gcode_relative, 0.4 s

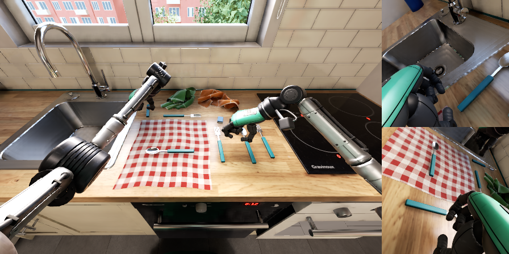R 471 -165 194, -3 2 -100, 32 95 1, 14, tips 18 26 106, 17 68 107, 6 43 74, -10 40 66, -21 39 60. L 645 210 201, 17 1 -98, -13 -99 -4, 14, tips 17 -26 106, 18 -67 107, 6 -43 74, -9 -41 66, -22 -39 60. Base. Head 0 39. Camera 120 0 590, 73 0 -69, 0 -100 0

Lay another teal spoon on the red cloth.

T1 G91 G1 X3.3 Y-37.3 Z-5.1 A-0.8 B-1.8 C13.3 S14.4
T2 G91 G1 X0.0 Y0.0 Z0.0 A0.0 B0.0 C0.0 S14.2
